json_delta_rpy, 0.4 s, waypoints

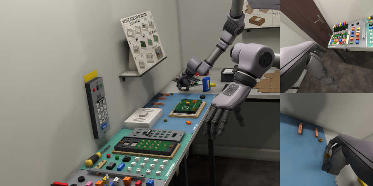R 165 -660 27, 0 0 -100, 20 -98 0, 4, tips 15 32 108, 22 58 110, 5 43 67, -11 40 60, -27 38 55. L 592 425 283, 0 0 -100, -100 0 0, 96, tips 15 12 123, 26 -105 124, 5 -106 125, -16 -106 122, -40 -102 103. Base. Camera 1113 1197 706, -31 -90 -30, -93 36 -11

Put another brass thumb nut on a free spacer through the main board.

{"right": {"position": {"x": 49.9, "y": 75.2, "z": 16.0}, "rotation": {"roll": 0.3, "pitch": 0.2, "yaw": -4.5}, "grip": 0.00, "thumb": {"thumb_x": 1.3, "thumb_y": 6.9, "thumb_z": -2.8}, "index": {"index_x": -1.0, "index_y": -8.0, "index_z": -4.3}, "middle": {"middle_x": 0.0, "middle_y": 0.5, "middle_z": -3.0}, "ring": {"ring_x": 0.0, "ring_y": 1.1, "ring_z": -2.8}, "little": {"little_x": 0.0, "little_y": 1.1, "little_z": -2.3}}, "left": {"position": {"x": 0.1, "y": 0.0, "z": 0.1}}, "base": {"forward": 0.1, "left": 0.1, "turn_left": 0.0}}
